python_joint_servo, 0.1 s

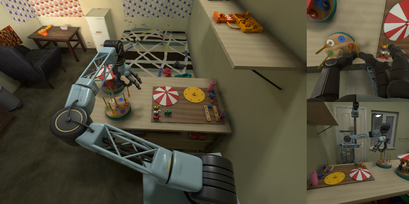R joints -72 81 -93 89 76 92 82, 700 334 235, -1 -9 -100, -17 -98 9, 3, tips 0 -15 175, 30 94 177, 0 11 178, -30 96 176. Torso joints 535. Camera 15 198 899, 61 -5 -79, -8 -100 0
arm.servo_j([-1.260, 1.411, -1.628, 1.554, 1.321, 1.614, 1.435])
arm.gripper.move(0.003)
arm.move_thumb(0.000, -0.015, 0.175)
arm.move_index(0.030, 0.094, 0.177)
arm.move_middle(0.000, 0.011, 0.178)
arm.move_ring(-0.030, 0.096, 0.176)
torso.move(0.535)

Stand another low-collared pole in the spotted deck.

arm.servo_j([-1.253, 1.423, -1.613, 1.444, 1.349, 1.622, 1.544])
arm.gripper.move(0.000)
arm.move_thumb(0.000, -0.007, 0.172)
arm.move_index(0.030, 0.095, 0.176)
arm.move_middle(0.000, -0.001, 0.173)
arm.move_ring(-0.030, 0.095, 0.176)
